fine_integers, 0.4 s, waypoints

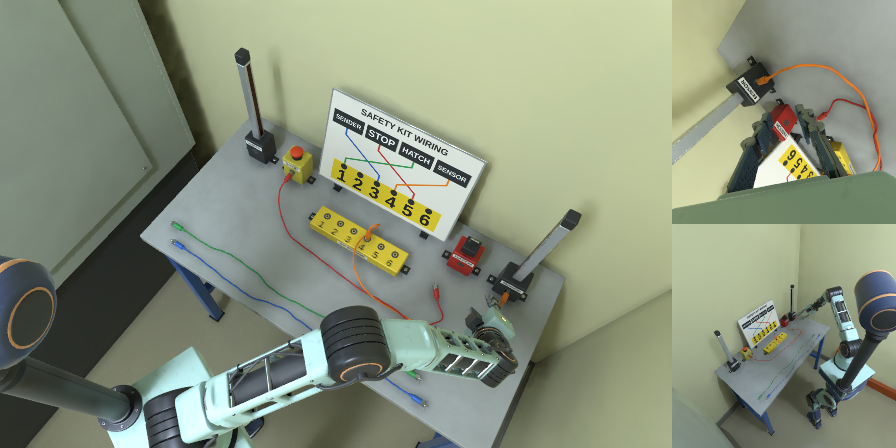R 712 -129 948, 55 39 -74, -80 -3 -60, 42. Base. Camera 197 -212 2088, 28 37 -89, 81 -58 1
71168,-12904,94797,-18433,15675,-2270,4208,0,0,0

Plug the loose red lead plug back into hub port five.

70020,-11655,94821,-21767,10880,-3700,4210,-6,2,1
